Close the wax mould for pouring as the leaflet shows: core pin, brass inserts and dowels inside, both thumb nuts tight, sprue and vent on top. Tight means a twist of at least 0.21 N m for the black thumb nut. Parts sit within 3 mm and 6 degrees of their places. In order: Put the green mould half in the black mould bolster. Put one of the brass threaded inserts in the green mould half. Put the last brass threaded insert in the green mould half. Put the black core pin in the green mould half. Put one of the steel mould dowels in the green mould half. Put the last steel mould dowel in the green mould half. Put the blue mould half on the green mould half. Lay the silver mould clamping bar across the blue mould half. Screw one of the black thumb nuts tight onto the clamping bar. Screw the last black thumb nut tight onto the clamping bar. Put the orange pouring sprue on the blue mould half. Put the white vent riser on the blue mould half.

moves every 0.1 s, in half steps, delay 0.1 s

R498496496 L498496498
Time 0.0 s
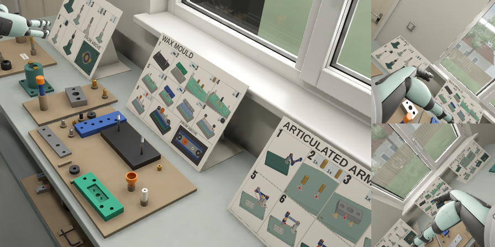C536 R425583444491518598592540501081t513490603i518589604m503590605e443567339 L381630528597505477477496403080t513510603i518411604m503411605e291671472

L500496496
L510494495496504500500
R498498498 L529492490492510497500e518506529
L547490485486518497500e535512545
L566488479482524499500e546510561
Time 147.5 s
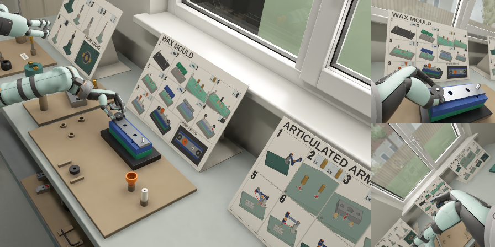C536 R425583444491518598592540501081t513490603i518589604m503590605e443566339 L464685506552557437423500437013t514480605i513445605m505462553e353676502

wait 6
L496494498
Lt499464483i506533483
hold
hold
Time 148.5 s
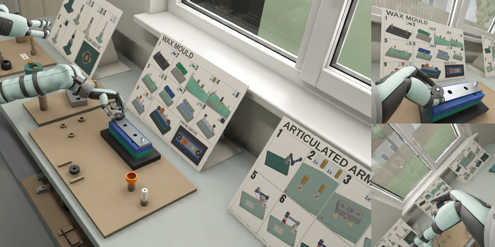C536 R425583444491518598592540501081t513490603i518589604m503590605e443566339 L464685506550557435421500438013t514480605i513445605m505462553e353675503

L498494500500516500500
L500494500500532500500
L502494500500536500500
L500494500500534500500
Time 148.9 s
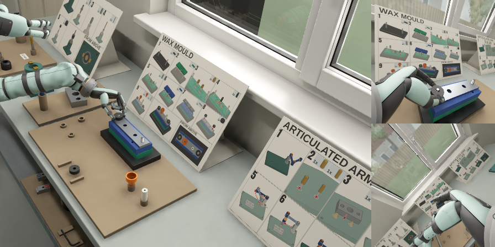C536 R425583444491518598592540501081t513490603i518589604m503590605e442566339 L464685506541557429414500450013t514480605i513445605m505462553e356671507

L500494500500522500500
hold
hold
L498494498500504500500
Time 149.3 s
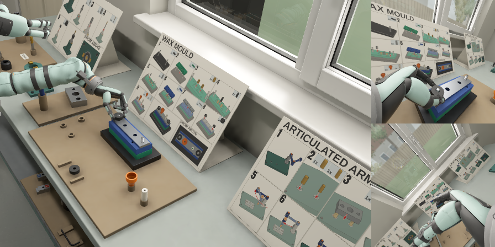C536 R425583444491518598592540501081t513490603i518589604m503590605e442566339 L464685506533557425408500460014t514480605i513445605m505462553e359669508

hold
hold
L498494498502514500500
L500494500502526500500
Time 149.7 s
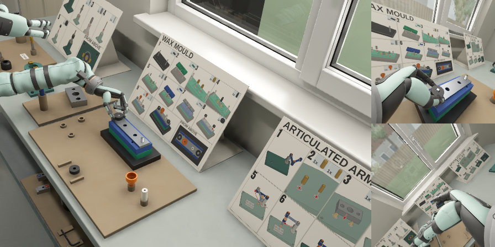C536 R425583444491518598592540501081t513490603i518589604m503590605e442566339 L464685506532557424408500461014t514480605i513445605m505462553e360669508

L502494500500530500500
L500494498500530500500
L500494498500520500500
hold
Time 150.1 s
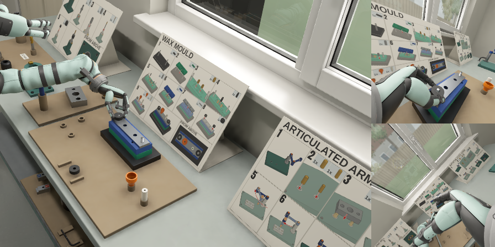C536 R425583444491518598592540501081t513490603i518589604m503590605e442566339 L465685505517557420402500480013t514480605i513446605m505462553e367665509

hold
L496494506
hold
hold
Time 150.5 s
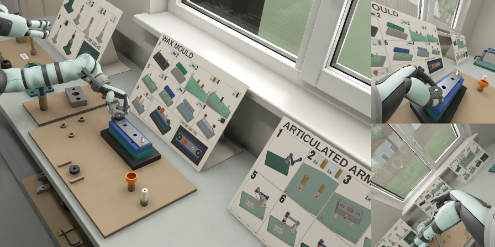C536 R425583444491518598592540501081t513490603i518589604m503590605e442566339 L465685505515557419402500481013t513479605i514446605m505462553e367665509

hold
Lt499473490i504525489
L498492506t499490498i501509498
Lt500501500i501500500
Lt500501500i501499500
L496494504t500501500i501499500
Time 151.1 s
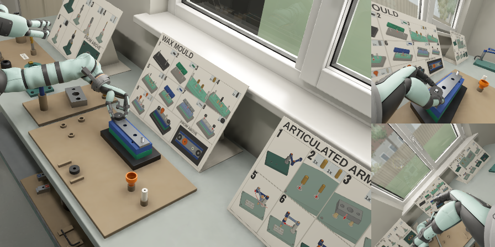C536 R425583444491518598592540501081t513490603i518589604m503590605e442566339 L465685506515557419402500481016t513482605i513444606m505462553e367665509

L496494502500498500500t499501499i500499499
L496498500500486500500t500505499i500495499m500500501
L494500498500470500500t500509499i500489499m500501505
L492498495500464500500t500509499i499487500m500502506
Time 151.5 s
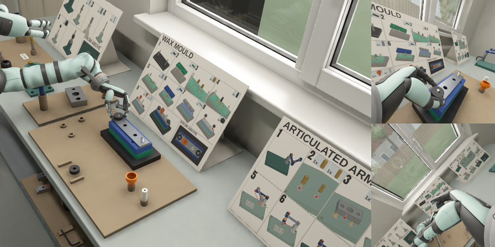C536 R425583444491518598592540501081t513490603i518589604m503590605e443566339 L464685506521557421404500474021t513485604i514440605m505462553e363667509

L492496495500464500500t500505500i499493500m500501506
L494496496500464500500t500501500m500500505
L494498496500464500500
L494498494500464500500e474526476
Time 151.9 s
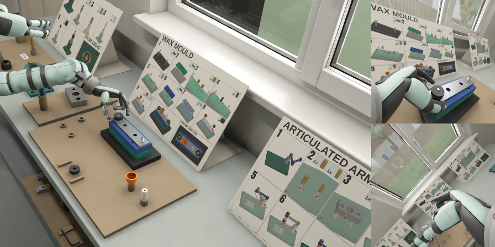C536 R425583444491518598592540501081t513490603i518589604m503590605e443566339 L464685506542558430414499448031t513491604i513431605m505464561e353671508

L494496494500464498500m500500501
L496496494500464498500
L497496492502464500500
L496496494502462500500
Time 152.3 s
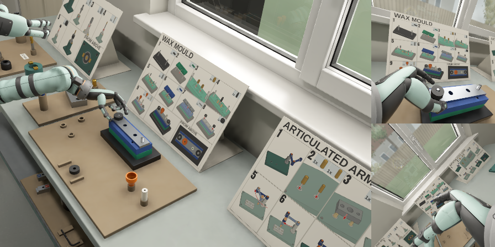C536 R425583444491518598592540501081t513490603i518589604m503590605e443566339 L464685506560557444432500427031t513491604i513431605m505463562e350678499

L496496494500462500500
L496498494500464500500
L496498494500464500500
L498498494502462500500
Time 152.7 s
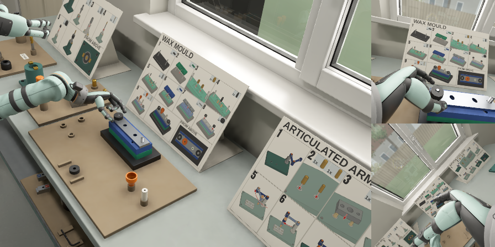C536 R425583444491518598592540501081t513490603i518589604m503590605e443566339 L463684506572557460451500413031t513491604i513431605m505463562e352685488

L499498492502462502500e525518434
L499498492500462502500e522510449
L499498492500464500500e521508457
L499500492500464500500e523504462
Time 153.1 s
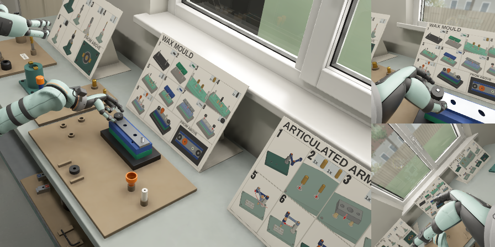C536 R425583444491518598592540501081t513490603i518589604m503590605e443566339 L463684506581557484481499402031t513491604i513431605m505463562e357689471

L499500492500464502500e527502464
L501498492502464502500e530498468
L501498492502462500500e532496472
L500498494500462500500e536492477
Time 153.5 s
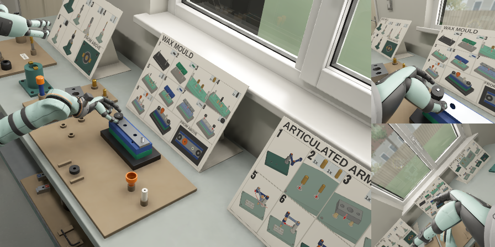C536 R425583444491518598592540501081t513490603i518589604m503590605e443566339 L463685505582557507509500400031t513491604i513431605m505463562e363689464

L500496494500466500500e535492481
L500496496500480502500
L498498498500492502500e510496507
hold
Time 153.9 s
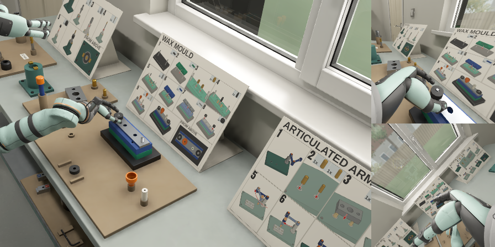C536 R425583444491518598592540501081t513490603i518589604m503590605e443566339 L463685505579557523528500404031t513491604i513431605m505463562e367688462

hold
hold
hold
hold
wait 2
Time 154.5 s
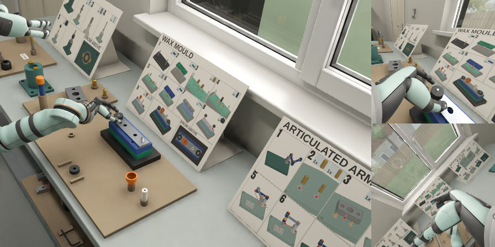C536 R425583444491518598592540501081t513490603i518589604m503590605e443566339 L463685505578558524529500404031t513491604i513431605m505463562e367688463

L500498500
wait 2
L498498498
hold
Lt500497500i500503500
L496496500t500494500i500505500
Li500505500
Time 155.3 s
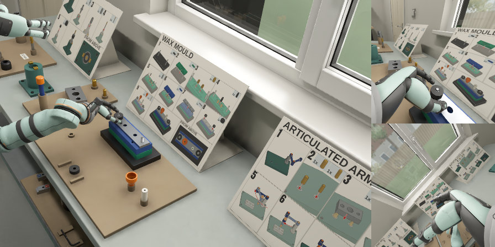C536 R425583444491518598592540501081t513490603i518589604m503590605e443566339 L463685505578558523529500404029t513490604i513432605m505463562e367688463

Lt500495500i500505500
L498498500t500496500i500504500
Li500504500
Lt500497500i500504500
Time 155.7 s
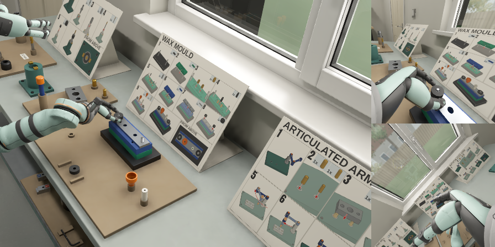C536 R425583444491518598592540501081t513490603i518589604m503590605e443566339 L463685505578558523529500404020t513484604i513438605m505463562e367688463

Lt500497500
Lt500497500i500504500
Lt500501500
L498496500500504500500i500504500
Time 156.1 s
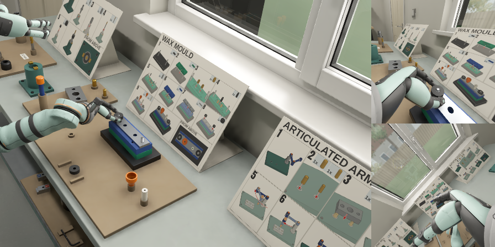C536 R425583444491518598592540501081t513490603i518589604m503590605e443566339 L463685505578558523529500404017t513482604i513442605m505463562e367688463

L498496502500516500500t501488498i502511498m500500499e481502537
L498498502500528498500t502474492i504523491m500500497e467500566
L498498504500534500500t504465486i506532485
L498496504500536500500t503467486i505531484m500500497
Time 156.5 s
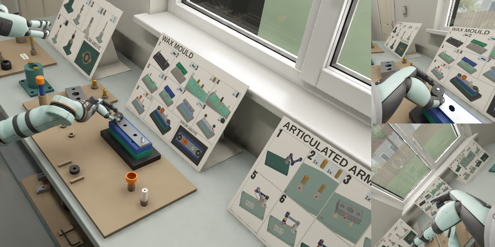C536 R425583444491518598592540501081t513490603i518589604m503590605e443566339 L463685505581558509512500401013t514480604i514444605m506463560e361688473

L498496504500538500500t503466485i505532484m500500497
L500496504500538500500
L498496502500536498500i506531485m500500497
L498496502500534498500
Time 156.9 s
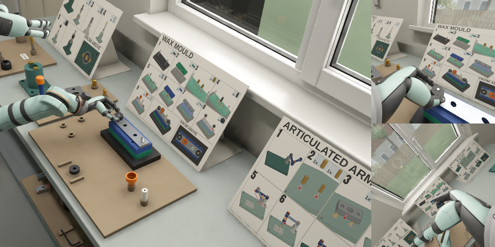C536 R425583444491518598592540501081t513490603i518589604m503590605e443566339 L463685506581557488485500401013t516480604i513445604m506463557e354685486

L498496500500522500500
Lt500465484i506530485m500500498
hold
hold
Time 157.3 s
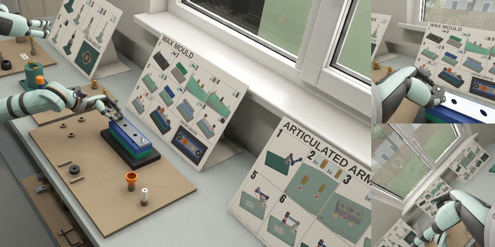C536 R425583444491518598592540501081t513490603i518589604m503590605e443566339 L463685506579558481476501403013t517480605i513445604m506463555e352683490

Lt498465484m500499499
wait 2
L498494496t498481495i503516495
L498492496t501500500i500501500m500501500
Lt500501500i500499500
Lt500501500i500499500
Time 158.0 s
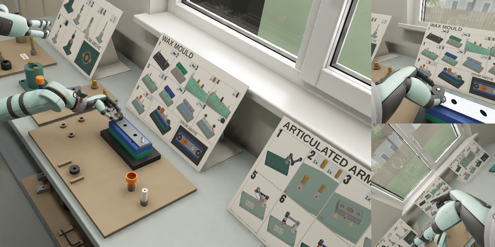C536 R425583444491518598592540501081t513490603i518589604m503590605e443566339 L463685506579558481476500403015t517481605i512444604m506463553e352683491

Lt500502500i500499500
Lt500502500i500499500
L500492498500502500500t498508499i500491500m500500504
L498484496502502502500t498512499i501483500m500500505
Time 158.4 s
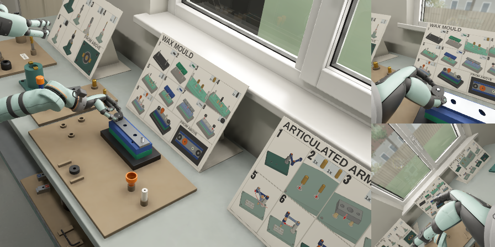C536 R425583444491518598592540501081t513490603i518589604m503590605e443566339 L463685506579557480475500403018t517483605i512442605m506463553e352683491

L495472492506506506500t497513500i501481500m500500507
L489464483509512511500i501490500
L484466469513518515500t498504500i500498500m500500504
L481472457517520519500
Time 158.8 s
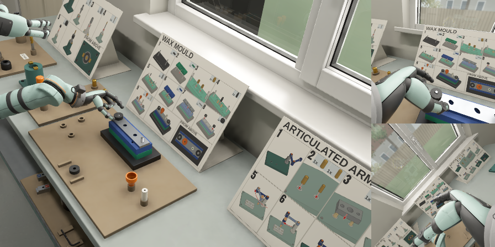C536 R425583444491518598592540501081t513490603i518589604m503590605e443566339 L462679503574563478469503405040t514497605i513424605m506464560e353681494

L477482452517522519500
L476492448517522519500e503490516
L474500448517522521500
L476504448517524521500
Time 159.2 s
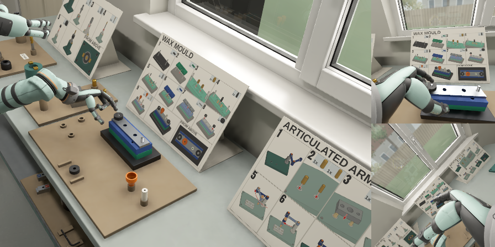C536 R425583444491518598592540501081t513490603i518589604m503590605e443566339 L456677492560576476453510412039t513497604i513425605m506464562e353680497

L476506446517524521500
L476508448517522521500
L476510448517522521500
L476514448517522521500
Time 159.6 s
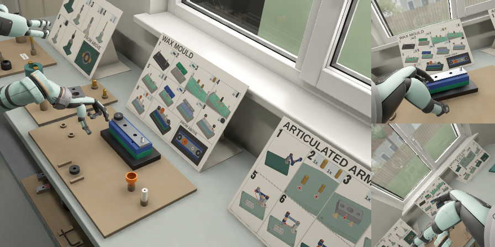C536 R425583444491518598592540501081t513490603i518589604m503590605e443566339 L451680481543587478437512423039t513497604i513425605m506464562e355679496

L478516448517524521500
L478518450517524521500e518498495
L477522452517522521500e519500493
L479524452517522521500e517502487
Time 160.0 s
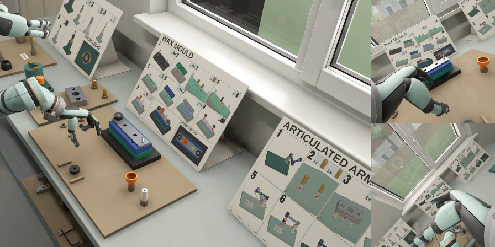C536 R425583444491518598592540501081t513490603i518589604m503590605e443566339 L446684472527595483425510435039t513497604i513425605m506464562e358680495

L481528455517522521500e517504485
L481532459517522519500
L484534465517520519500
L488532473515518517500
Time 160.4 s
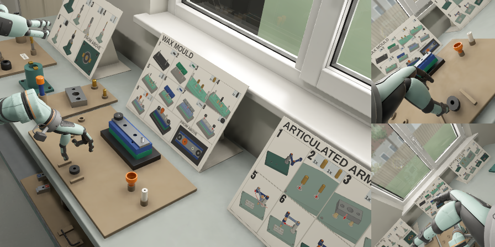C536 R425583444491518598592540501081t513490603i518589604m503590605e443566339 L441692462508599494413505451039t513497604i513425605m506464562e362681492

L493524483509514513500
L496512494504508506500
L498504498
hold
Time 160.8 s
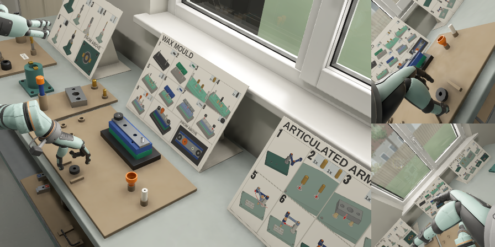C536 R425583444491518598592540501081t513490603i518589604m503590605e443566339 L439697459500600500409500459039t513497604i513425605m506464562e363681491

hold
hold
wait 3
L496504498t500494500i500506500
L496512498502500502500
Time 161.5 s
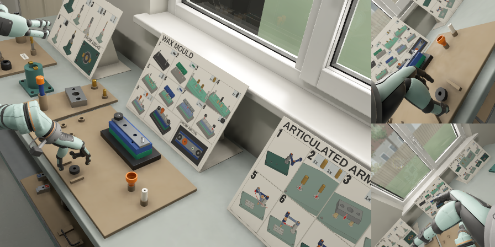C536 R425583444491518598592540501081t513490603i518589604m503590605e443566339 L439698459500600500409500459038t513496604i513426605m506464562e362681491

L496514500i500506500
L498512500500500500500t500496500i500506500
Lt500496500i500505500
Lt500496500i500505500
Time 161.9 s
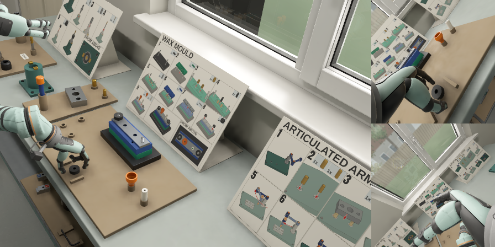C536 R425583444491518598592540501081t513490603i518589604m503590605e443566339 L439701459500600500409500459028t513490604i513434605m506464562e361681492

Lt500496500i500505500
Lt500496500i500504500
Lt500496500i500504500
Lt500496500i500504500
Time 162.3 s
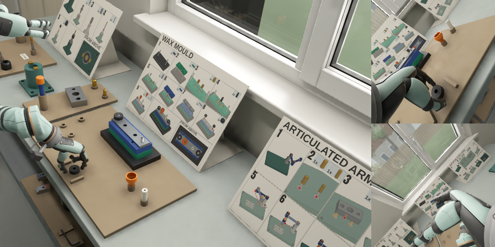C536 R425583444491518598592540501081t513490603i518589604m503590605e443566339 L439701459500600500409500459022t513486604i513439605m506464562e361681492

Lt500496500i500504500
Lt500496500i500504500
L498492500500498500500t500496500i500504500
L502484500500496500500t499500500i500499500
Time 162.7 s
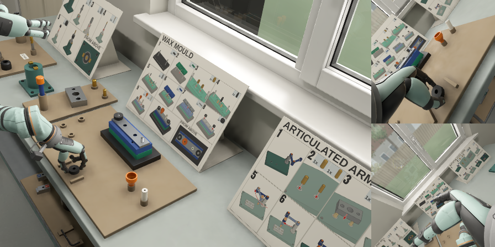C536 R425583444491518598592540501081t513490603i518589604m503590605e443566339 L439701459500600500409500459016t513482604i513442605m506464562e361681492

L510462503500492500500t500496499i501504499e523502484
L522440508500486500500t500490498i501510498m500500498e540504469
L537430515500480500500t501487497i502513496m500500497e557502454
L553430520502476500500
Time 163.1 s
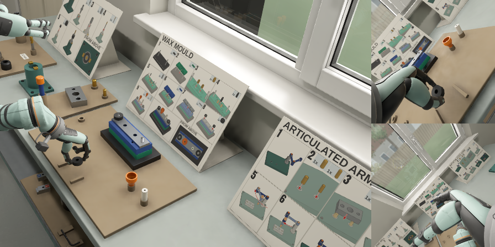C536 R425583444491518598592540501081t513490603i518589604m503590605e443566339 L443692461499600500413499451014t513481604i513443605m506464561e366681488

L566438525502474498500t501486497i501513496m500500497
L574448529502474498500i501512497m500500497
L580458534502474498500e579458490
L584466536500474498500m500500497e576446503
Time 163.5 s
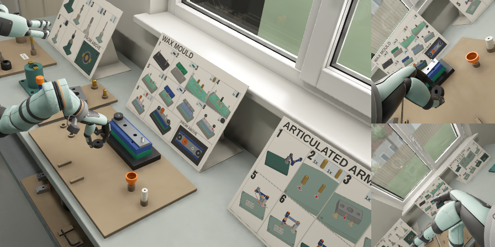C536 R425583444491518598592540501081t513490603i518589604m503590605e443566339 L460679468499600500425499434014t513480604i513444605m506463557e386676477

L585474538500474498500e570440509
L586482536502476498500e565436511
L580492534502478498500i502513496m500500498e557438512
L568500531500480496500
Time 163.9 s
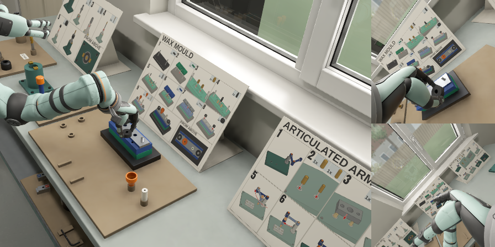C536 R425583444491518598592540501081t513490603i518589604m503590605e442566339 L479676476498600500439499421014t513480604i513443605m506463555e401663478

L545504521500486496500
L521502512502492496500m500499499
L506500504
L500498502500500498500
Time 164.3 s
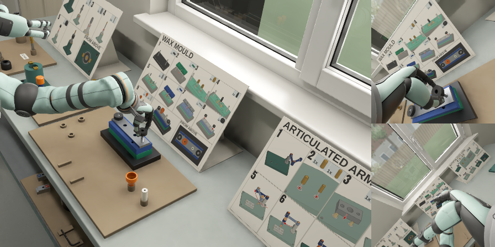C536 R425583444491518598592540501081t513490603i518589604m503590605e442566339 L486677479500600500444500417014t513480604i513444605m506463553e405658478

hold
hold
hold
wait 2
L498500498
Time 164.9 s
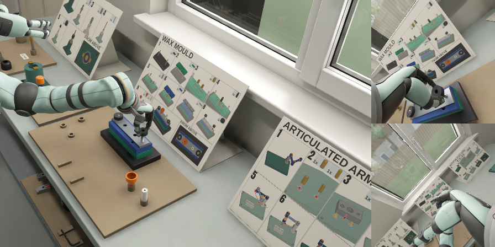C536 R425583444491518598592540501081t513490603i518589604m503590605e442566339 L486677479500600500444500417014t513480604i513444605m506462553e405658479

L496504498
L496506498
L498506500
L498504500
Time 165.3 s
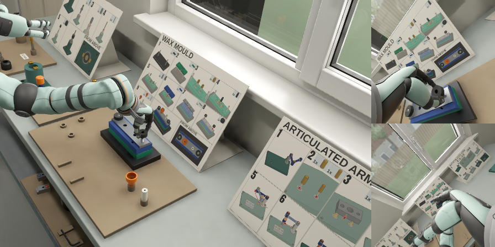C536 R425583444491518598592540501081t513490603i518589604m503590605e442566339 L486679479500600500444500417014t513480604i513444605m506462553e404658479

L498502500
L498502498
L496504500
hold
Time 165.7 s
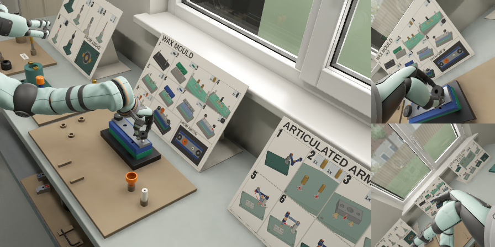C536 R425583444491518598592540501081t513490603i518589604m503590605e442566339 L486680479500600500444500417014t513480604i513444605m506462553e404659479

L498498500
hold
hold
L498500498
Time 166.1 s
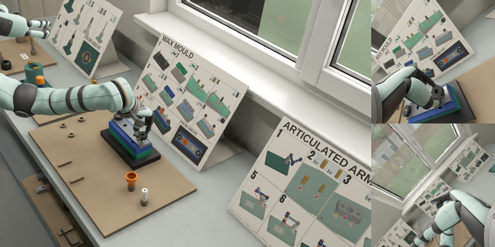C536 R425583444491518598592540501081t513490603i518589604m503590605e442566339 L486681479500600500444500417014t513480604i513444605m506462553e404659479

L498506498
L496508500
L496506500500506500500
L498502500500544500500
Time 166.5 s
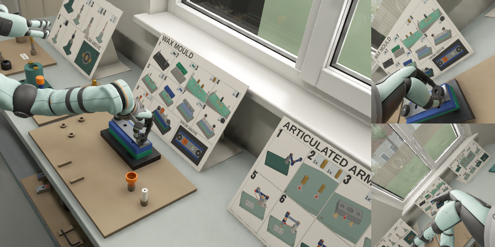C536 R425583444491518598592540501081t513490603i518589604m503590605e442566339 L486683479500600500443500418014t513480604i513444605m506462553e403660480

L498500500500586500500
L496500500498604500500e459482589
L496500500498608500500
L498498500498608500500
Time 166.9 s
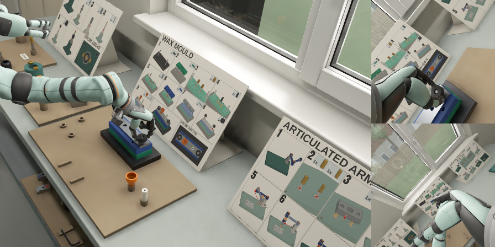C536 R425583444491518598592540501081t513490603i518589604m503590605e442566339 L486683478500600501403500476014t513480604i513443605m506462553e395657496

L498498500498600500500
L498498500498564498500
hold
L500498500
